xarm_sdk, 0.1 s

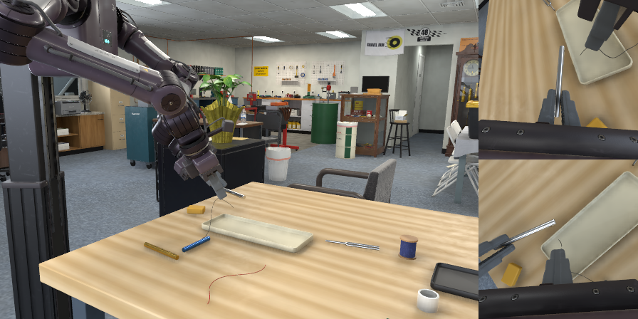R 463 -270 85, 41 28 -87, 34 -93 -14, 0. L 458 -172 78, 69 -24 -68, -69 -52 -51, 9. Camera 486 -1172 334, 2 98 -18, 100 -2 1
right.set_servo_cartesian([462.6, -269.6, 84.6, -171.0, -28.2, 15.5])
right.set_gripper_position(0)
left.set_servo_cartesian([457.9, -171.7, 77.6, -143.1, -31.6, -74.5])
left.set_gripper_position(68)

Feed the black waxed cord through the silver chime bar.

right.set_servo_cartesian([462.8, -270.1, 84.6, -171.0, -28.2, 15.6])
right.set_gripper_position(23)
left.set_servo_cartesian([457.8, -171.6, 77.7, -143.1, -31.6, -74.5])
left.set_gripper_position(1)
